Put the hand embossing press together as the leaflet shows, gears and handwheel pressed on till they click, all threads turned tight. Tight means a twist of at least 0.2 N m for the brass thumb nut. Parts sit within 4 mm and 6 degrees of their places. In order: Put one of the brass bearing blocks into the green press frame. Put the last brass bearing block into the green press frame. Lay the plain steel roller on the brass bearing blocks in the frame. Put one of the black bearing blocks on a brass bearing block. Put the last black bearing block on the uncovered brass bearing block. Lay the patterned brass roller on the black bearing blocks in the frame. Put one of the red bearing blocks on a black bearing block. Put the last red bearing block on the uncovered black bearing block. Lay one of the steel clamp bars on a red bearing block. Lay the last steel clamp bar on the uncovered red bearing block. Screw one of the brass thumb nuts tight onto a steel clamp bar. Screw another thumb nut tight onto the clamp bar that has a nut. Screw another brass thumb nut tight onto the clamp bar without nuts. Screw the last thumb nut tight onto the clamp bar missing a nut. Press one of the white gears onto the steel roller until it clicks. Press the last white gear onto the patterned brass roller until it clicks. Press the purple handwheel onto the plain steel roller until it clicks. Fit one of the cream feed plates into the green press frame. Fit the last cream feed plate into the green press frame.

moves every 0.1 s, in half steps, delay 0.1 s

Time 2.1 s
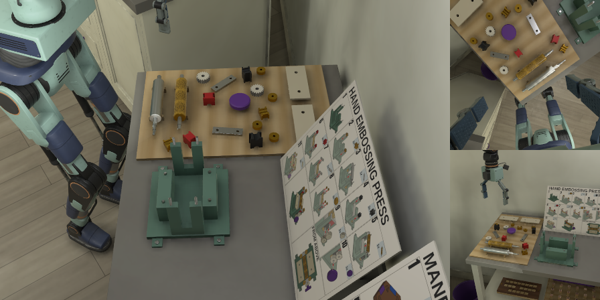C549 R470685519500600500461500408138e395592558

hold
B500499501
B501496503
B501492505
B502488508
B502485511
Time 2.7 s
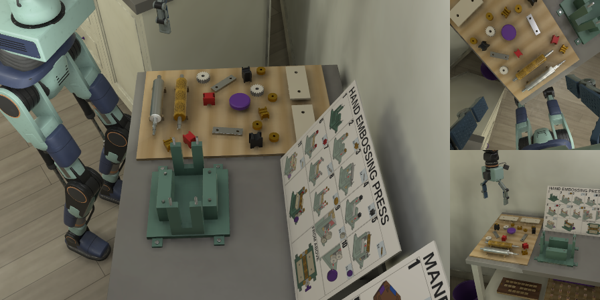C549 R470685518500600500462500407138e394592556

B503481514
B504477516
B504474518
B504472521
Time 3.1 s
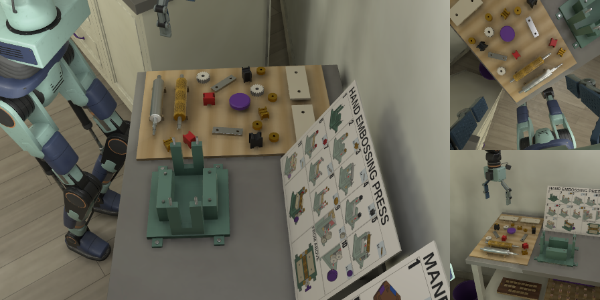C549 R470685514500600500467500406138e392592548

B505470522
B506467524
B506465525
B506464526
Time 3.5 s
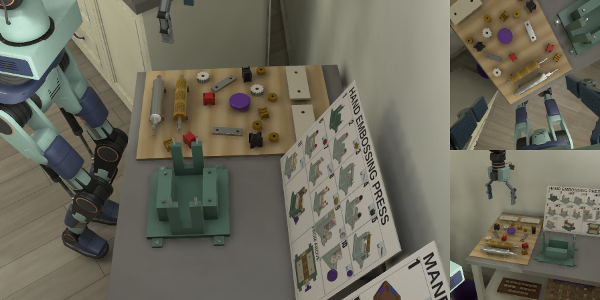C549 R471685508500600500473500404138e391592537

B506463527
B507462527
B507462527
B506462527
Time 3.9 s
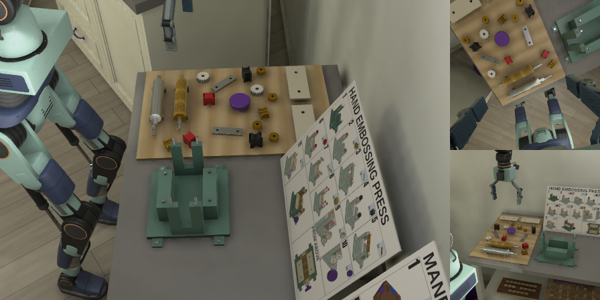C549 R472685501501600500481500402138e390592523

B506463527
B506464526
B506465525
B506467523
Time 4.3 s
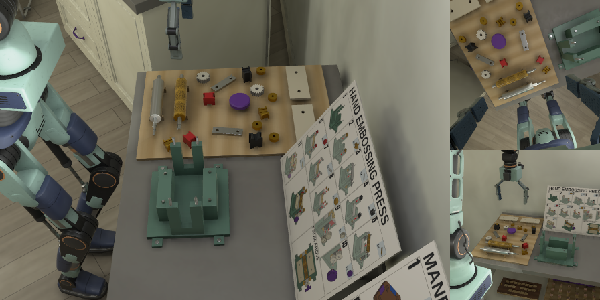C549 R474685494501600500489500401138e390592510

B505469522
B505472521
B504475519
B504477516
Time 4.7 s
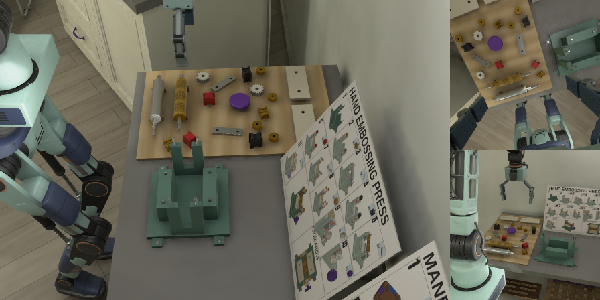C549 R475685489501600500496500400138e391592499

B503480514
B502484511
B502488509
B501492506
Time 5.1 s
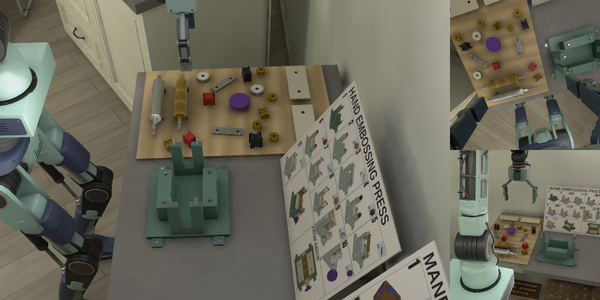C549 R477685486500600500500500400138e392592493

B501496503
hold
hold
hold
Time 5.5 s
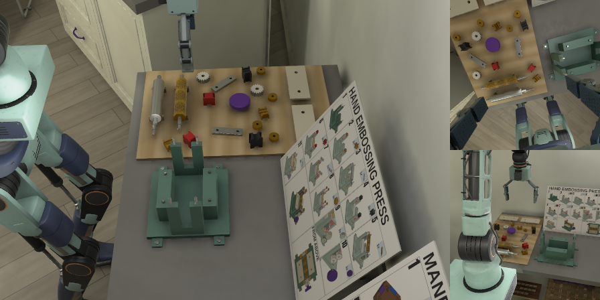C549 R477685485501600500501500400138e392592493

hold
R498500501
R493508519503500500500
R473522558506496500500
R448536599508494503500e470490502
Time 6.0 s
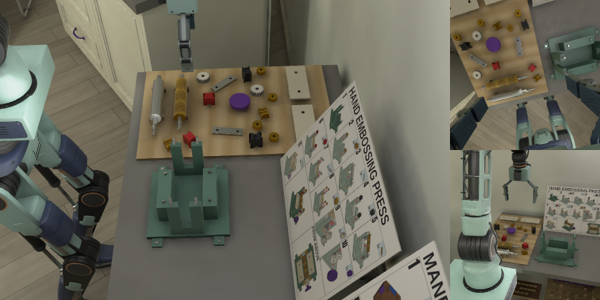C549 R476687489500600502501502400138e391591493

R431540613508494503500e465490499
R434534592505494503500e469492501
R460520551
R486508517
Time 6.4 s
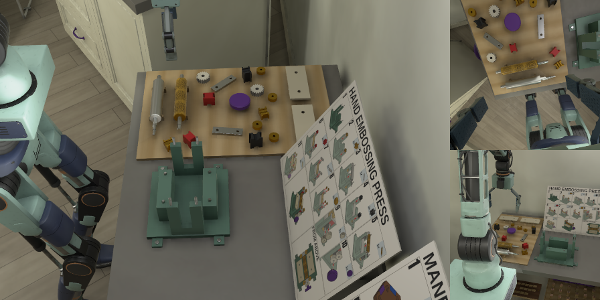C549 R463694510498600506506506400138e384589493

hold
hold
R500500500501500502500
R499500498501502502460
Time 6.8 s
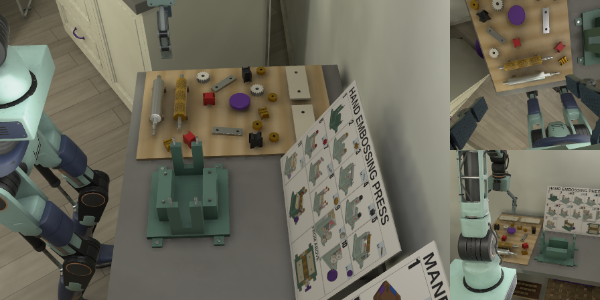C549 R462695511498600506505506400138e384589493

R498496483500516500460
R498494462498536501460
R496512440496554501460
R494536426494568502460
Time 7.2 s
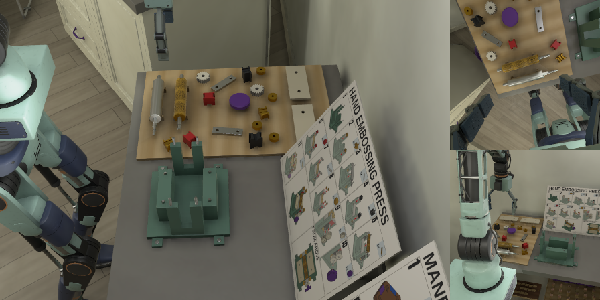C549 R462695505498600506487506401109e383589492

R494548423494572502460
R492554422494574502460
R492558424494572502461
R493560429494572500500
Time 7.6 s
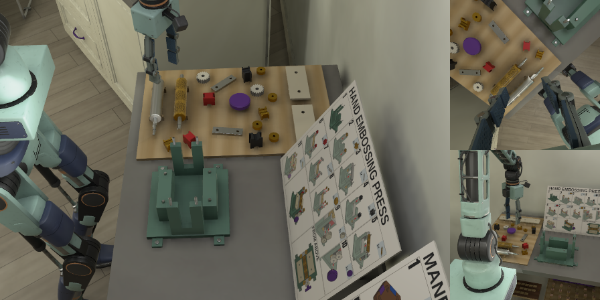C549 R460706488499600503437502422051e387590491

R495572443494564500500
R495582461496550498500
R499588480496530498500
R500590494
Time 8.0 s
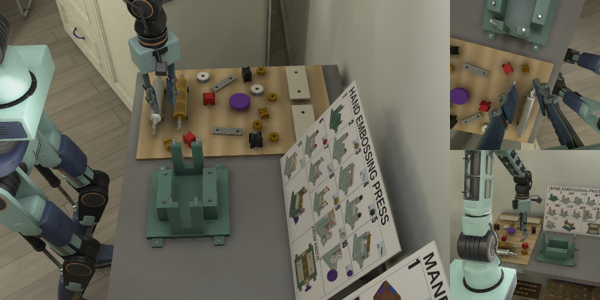C549 R459722477500600501410500456034e397594490

R500582500
R500570500
R498556501
R500540500
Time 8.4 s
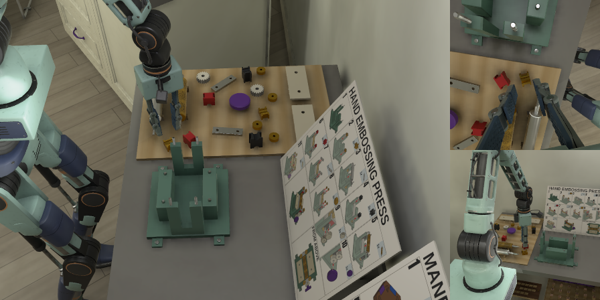C549 R459740477500600500409500458034e409600490

R500522500
hold
hold
hold
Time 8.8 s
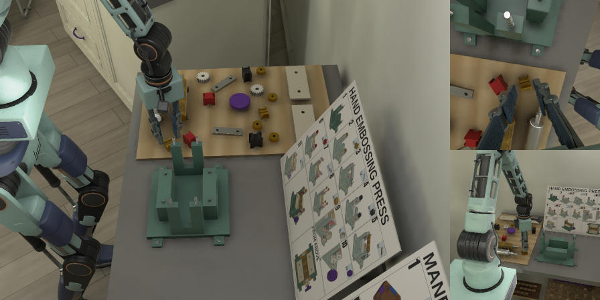C549 R459744477500600500409500458034e411601490

R500510500
R500520500
R500526500
R500526500
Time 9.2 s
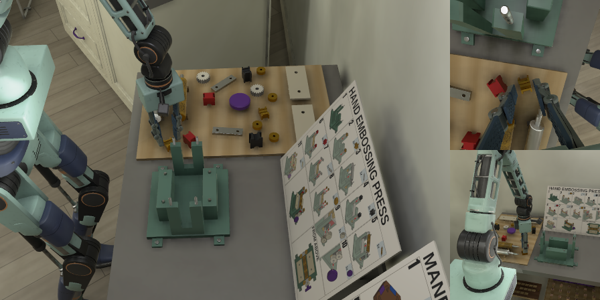C549 R459747477500600500409500458034e414603489

R500522500
R499518498
R500510500
R500506500
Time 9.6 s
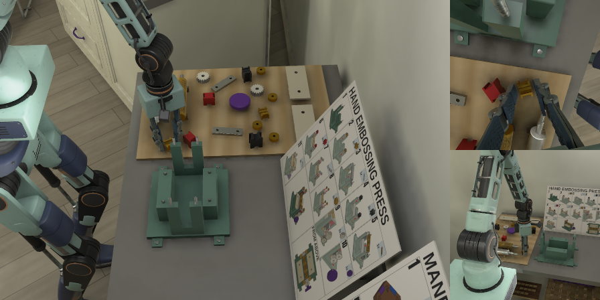C549 R459751477500600500409500458034e417605489

R500504500
hold
R500500500
R500500500500500500476
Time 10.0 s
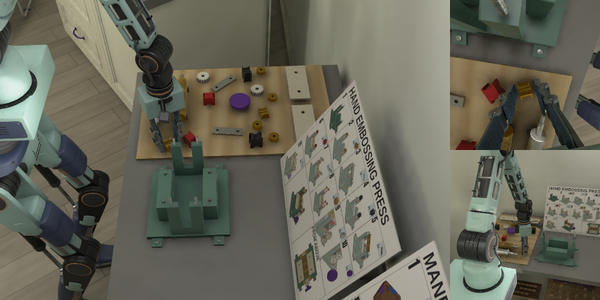C549 R459752477500600500409500458034e417605489

hold
hold
hold
hold
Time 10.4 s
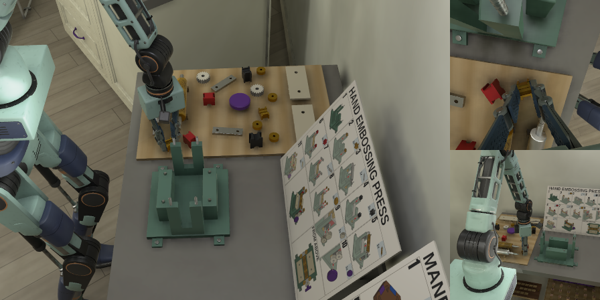C549 R459752477500600500409500458021e417605489

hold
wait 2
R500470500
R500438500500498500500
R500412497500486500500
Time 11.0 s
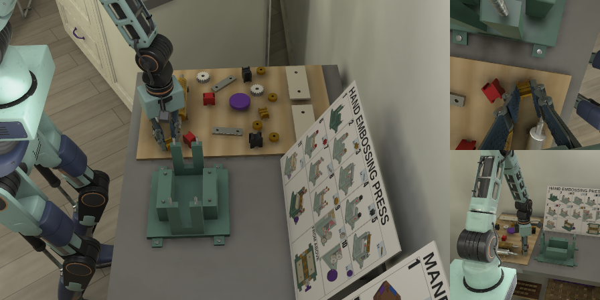C549 R459747477500600500409500457021e412602490

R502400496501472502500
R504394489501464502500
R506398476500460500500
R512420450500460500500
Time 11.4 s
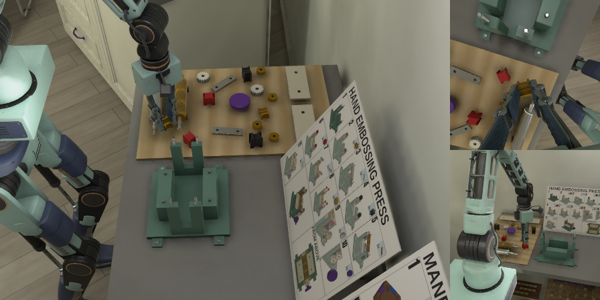C549 R459726475501600500420500439021e396593488

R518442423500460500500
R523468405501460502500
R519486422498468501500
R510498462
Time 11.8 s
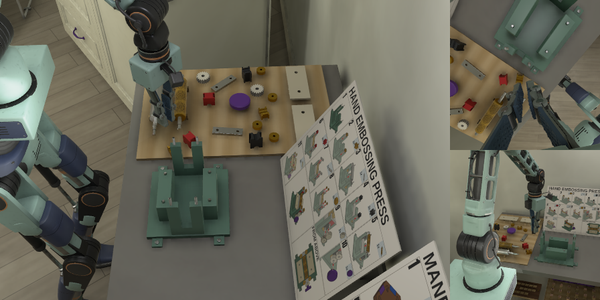C549 R463714458500600501442501419010e396593483

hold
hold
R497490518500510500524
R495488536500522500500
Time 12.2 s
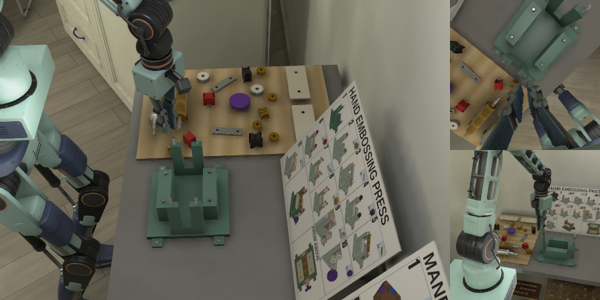C549 R463714456500600500444500417010e396593483

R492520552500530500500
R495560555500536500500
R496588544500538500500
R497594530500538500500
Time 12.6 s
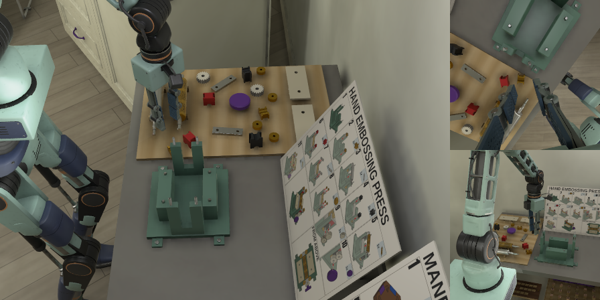C549 R462721467500600500426500433034e400595486

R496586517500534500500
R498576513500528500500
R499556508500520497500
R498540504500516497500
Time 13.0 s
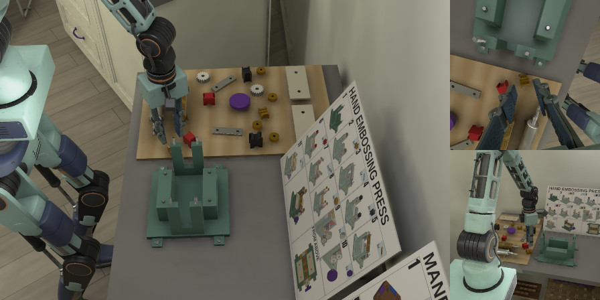C549 R462740471500600499412499452034e411601488

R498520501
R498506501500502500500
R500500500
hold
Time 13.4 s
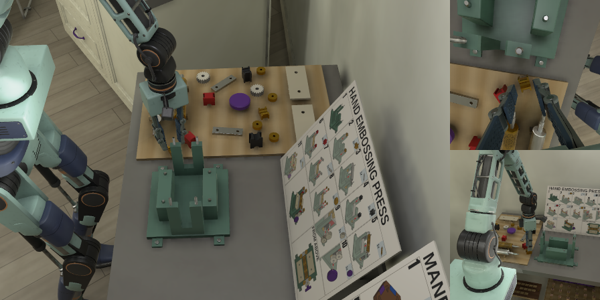C549 R462744471501600499409500457034e413602488

hold
R500508500
R501516502501500502500
R501524502
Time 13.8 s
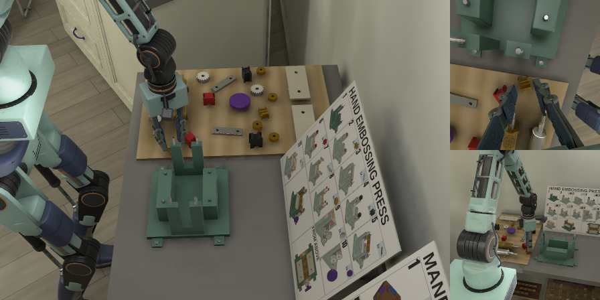C549 R462745471500600500410500457034e415603487

R500524500
R499520498
R500516500
R500512500
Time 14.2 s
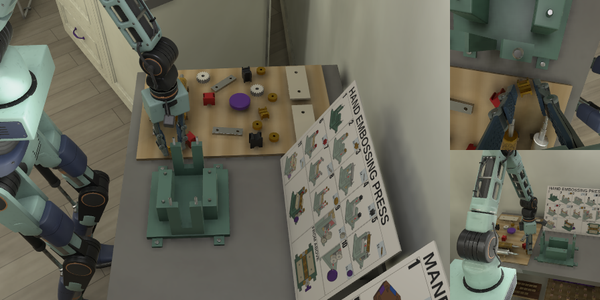C549 R462750471500600500410500457034e418606487

R500506500
R500502500
hold
R501500502500500500476
hold
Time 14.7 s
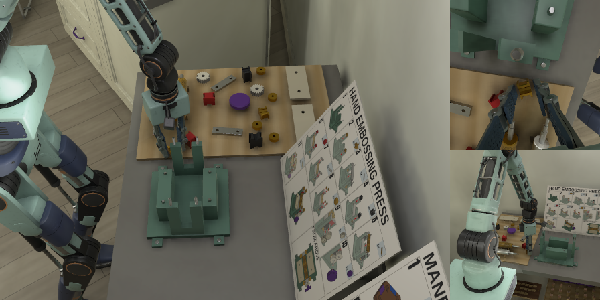C549 R462751471500600500410500457034e418606487

R500500500
hold
hold
hold
